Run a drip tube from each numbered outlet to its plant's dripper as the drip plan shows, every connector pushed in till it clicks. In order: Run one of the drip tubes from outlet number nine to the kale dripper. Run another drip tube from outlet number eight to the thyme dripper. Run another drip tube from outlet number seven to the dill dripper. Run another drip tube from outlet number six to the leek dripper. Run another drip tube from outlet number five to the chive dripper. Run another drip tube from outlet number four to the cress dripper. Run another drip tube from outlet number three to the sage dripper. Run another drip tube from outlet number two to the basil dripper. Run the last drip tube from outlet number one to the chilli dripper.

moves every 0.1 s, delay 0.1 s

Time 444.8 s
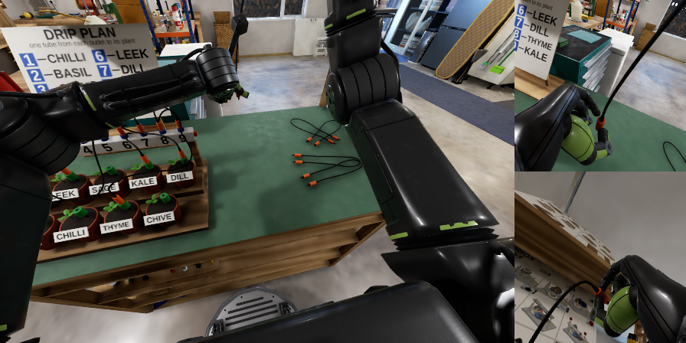C548 R506442393481500598500400500002t518534606i519557607m507545562r490543555l478542550e542532320 L486559382546566559578501437012t518472607i518435608m507456574r490461564l478461559e420537296

hold
L500500499t500495500i500505500
L500501500
Li501505500
Li501505500
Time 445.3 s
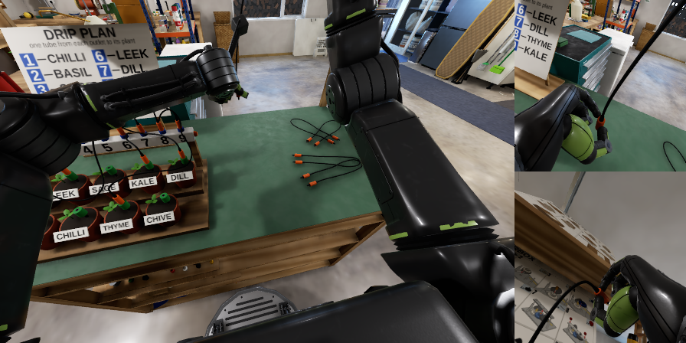C548 R506442393481500598500400500002t518534606i519557607m507545562r490543555l478542550e542532320 L486559383546566559578501437006t518468607i518438608m507456574r490460566l479461560e420537296

Lt500498500i501505500
Lt500500499i500501499
Lt500499498i500502498r500500499l500500499
Lt501496497i501505497m500500497r500500497l500500498
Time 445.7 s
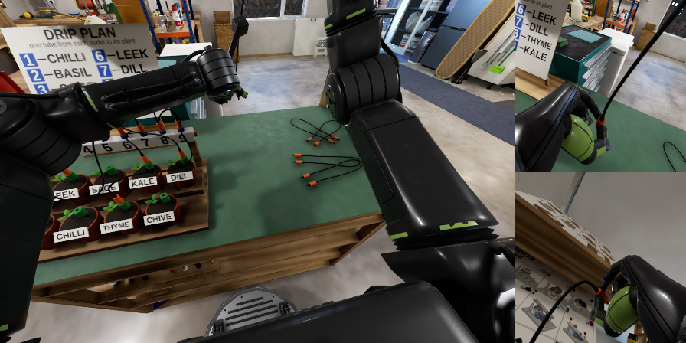C548 R506442393481500598500400500002t518534606i519557607m507545562r490543555l478542550e542532320 L486559383546566559578501437003t518467607i519442608m507456574r490460566l479461560e420538296

Lt501494497i501507497l501500497
Li501506497m500500497r500500497
Lt500493497i501508496m500500497r500500497l501499497
Lm500500497r500500497
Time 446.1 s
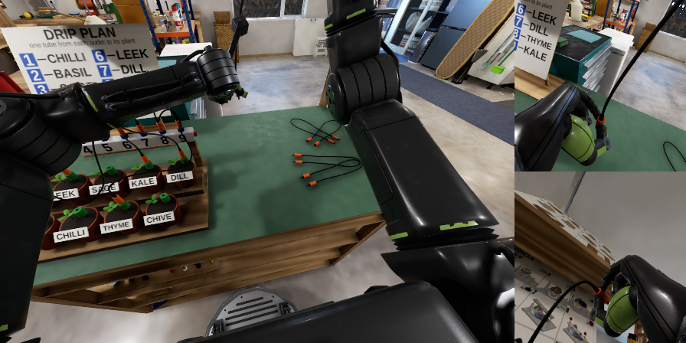C548 R506442393481500598500400500002t518534606i519557607m507545562r490543555l478542550e542532320 L486559383546566559578501437002t518466606i519443608m507456571r490460563l479461557e420538296

R501502498t500505498l500500501 Lm500500497r500500497l500500498
R505519499t500504498i501494496 Lm500500497r500499497l500500498
R511537501499500500500t500504499i501495497e518536510 L498496498500500501500
R518543501496500500500e531537508 L486483497503500505500m500500497r500499498l500499498
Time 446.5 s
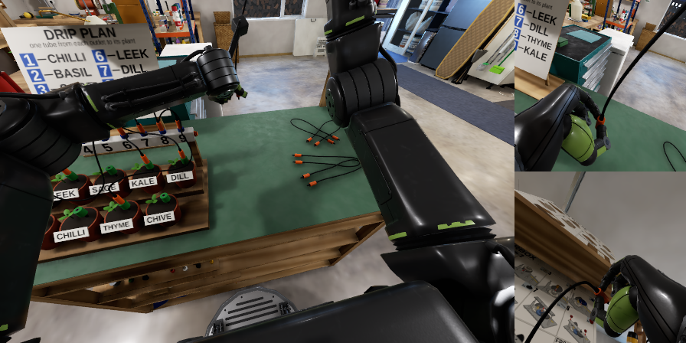C548 R507445393480500598500400500002t517534606i519557607m507545562r490543555l478542551e544536322 L486559383546566559578501437002t518466606i518443608m507456567r490460559l479460554e420538296

R524540499493501500500t501505498 L472469494507499509500
R529533496488501499500i501494496 L465462491508499511500e480479486
R532527495485502499500t501507497i501493496 L464461491508499512500m500499498r500499499l500499499e480479484
R533523495483502498500 L464461492508499512500e481482484
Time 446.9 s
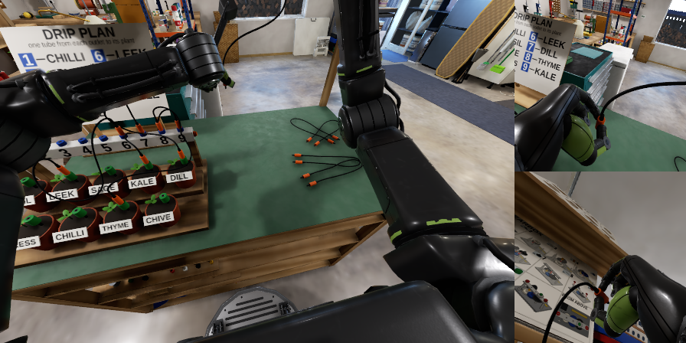C548 R517464393482511598500401511002t517534606i519557607m507545562r490543556l478542551e556549323 L475549381538566565578515439002t518466606i518443608m507456564r490459557l478459552e413531292

R533521496483502498500t501508497i502492496 L465463493508499512500e482485484
R534517496483502499500 L465463494508499512500r499499499e482486483
R533517496482502499500t501507497 L464463494508499511500e482488482
R531516495483502498500 L465462493508499511500e483489482
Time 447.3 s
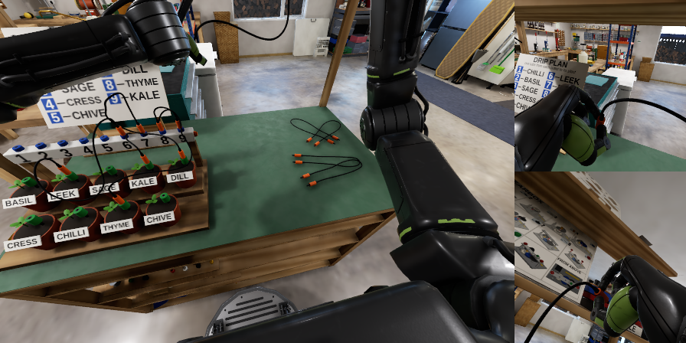C548 R532475392485535592499407536002t517534606i519557608m507545562r490543556l478542551e567549322 L459532379525564573574537443002t518466606i518443608m507455562r490458556l478459551e405524284

R529517495483503498500 L465462492508499511500e484491482
R524518494483503499500 L466461493509499512500e485491482
R517520493483502499500 L469460494509499513500e489491484
R509522492483502498500 L476456496509498513500e494490488
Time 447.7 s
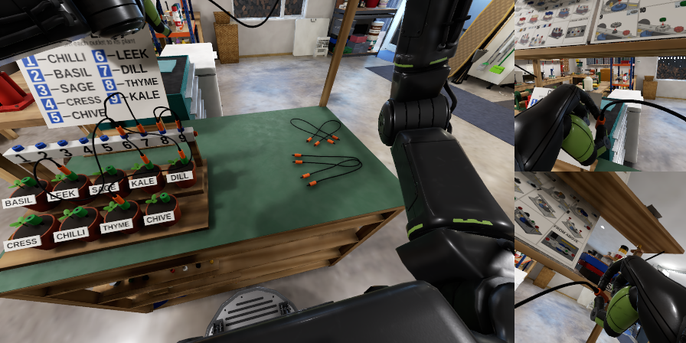C548 R545484390489558581499419558002t517534606i520557608m507545562r490543556l478542551e574546321 L444515377513557581566555450002t518466606i518443608m507455562r490458556l478458551e397519276

R502524491483502498500 L484454497510498514500e500489492
R495525489483503499500 L496453500511499515500e507487497
R488527487483503499500 L506454502511499515500e514486501
R479528485483502499500 L515454504510499514500e521485506
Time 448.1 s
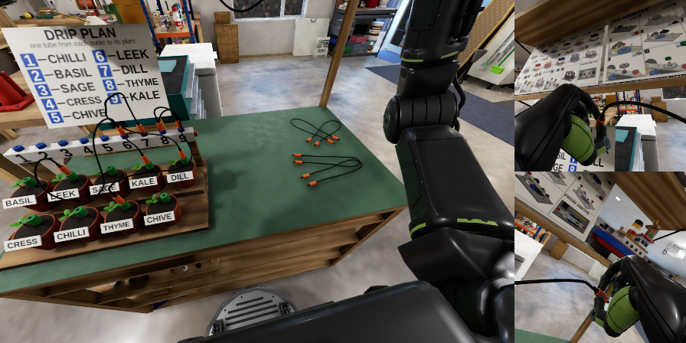C548 R547496386493577564501436577002t517534606i520557608m507545562r490543556l478542551e574544320 L436496377500547589553575461002t518466606i518443608m507455562r490458556l478458551e397514272

R472530484483502498500 L522455505510498514500e525485509
R468530484483502498500 L527456506510498514500e529485510
R467530484484502499500 L528458506510499513500e531486510
R466530484484502499500e492495501 L529459506510499513500e532488509
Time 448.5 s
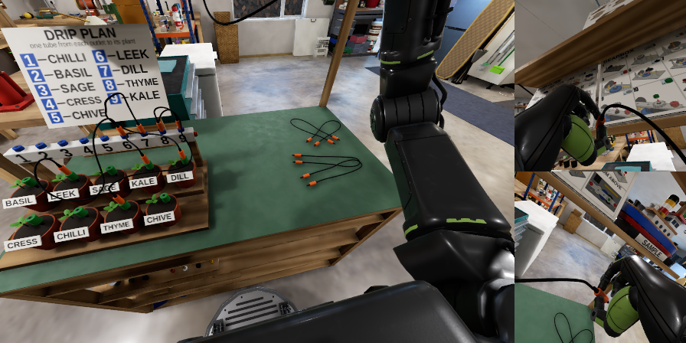C548 R533512378496592540503460592002t517534606i520557608m507545562r490543556l478542551e565544322 L446473380488530595533591475002t518466606i518443608m507455562r490458556l478458551e411505276

R466530484484502499500e508483496 L529458506510499513500e535489510
R469530484484502499500e511478494 L530458506510499513500e537492509
R470530484484502499500e503481496 L530458506510499514500e539494509
R469530484484502499500e495485497 L529459507510499513500e543496510
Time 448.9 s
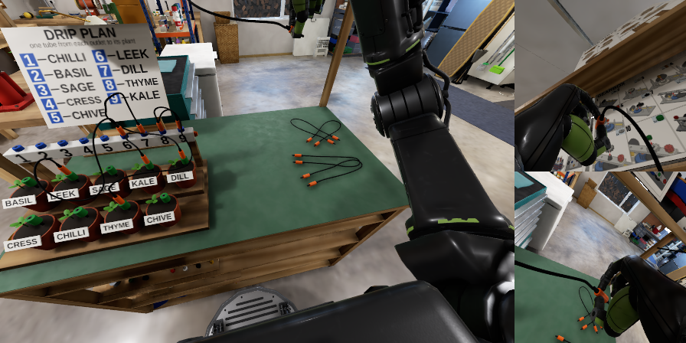C548 R520524371499598520505480598002t517534606i520557608m507545562r490543556l478542551e567538321 L457456383483515597517598487002t518466606i518443608m507455562r490458556l478458551e423501278

R469528485486502499500e490489499 L525461507509499512500e545499509
R480517491491502500500e492494500 L515476504506500508500e531502506
R493505496 L504491499
Rt502505498i500494496
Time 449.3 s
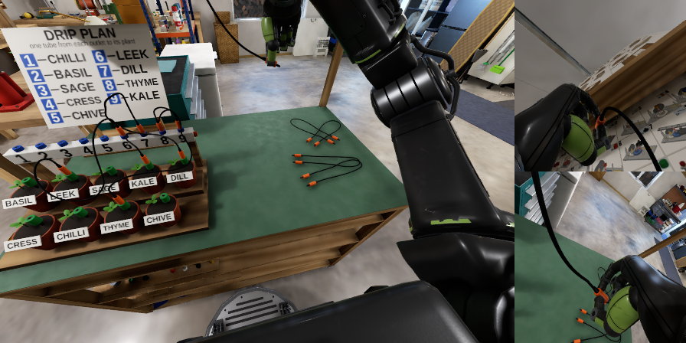C548 R509536365500600500509500600002t517534606i520557608m507545562r490543556l478542551e564533320 L468441386480501598499600499002t518466606i518443608m507455562r490458556l478458551e440500281

Rt502503499i500496497 L498499497
Rt501502499i500497498m500500501r500500501
Rm500499502r500499502l501499501
R499499500t500503499 L499500499
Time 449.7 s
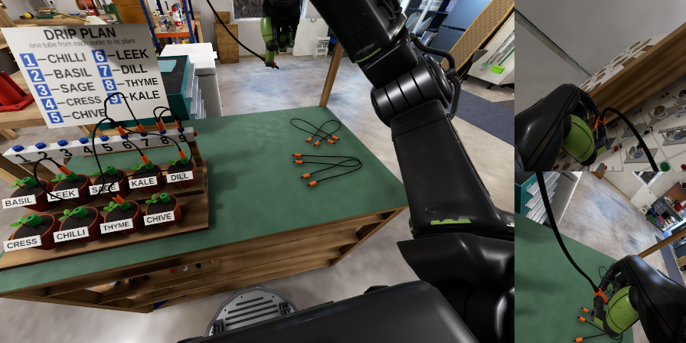C548 R509536365500600500508500600002t518534607i519557607m507545563r490543556l478542551e564533320 L468441386480500598500600500002t518466606i518443608m507455562r490458556l478458551e440500281

R499498500 L498500499
hold
hold
hold
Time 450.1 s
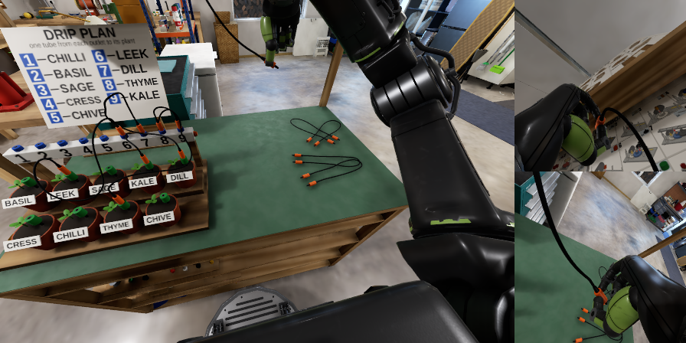C548 R509536366500600500508500600002t518533607i519557607m507544564r490542557l479541552e564533320 L468441386480500598500600500002t518466606i518443608m507455562r490458556l478458551e440500281

R499499499t500502499i500498499
Rt500501500i500499500
Rt500498500i500502500 Lt500493497i502509495r500499500
Rt500495500i500504500
Rt499490499i499512499m500500502r500500502l500499502
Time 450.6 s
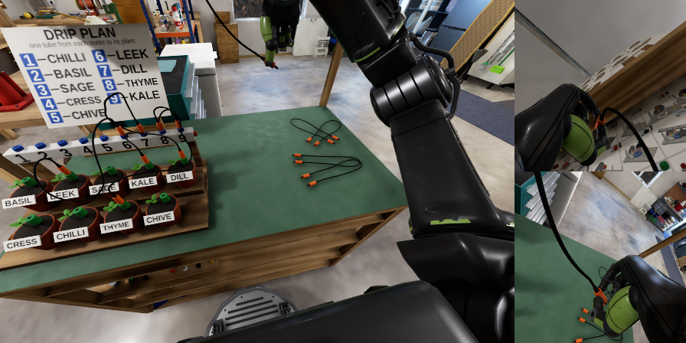C548 R509536366500600500508500600004t518532607i519559608m507544564r490542557l479541552e564533320 L468441386480500598500600500002t518466606i519443608m507455562r490457556l478458551e439500281

Rt499490501i498512500m500499506r500500503l500500503
Rt499495500m500500506r500500504l500499503
Rm500500506r499500503
Rm500500504l500500502
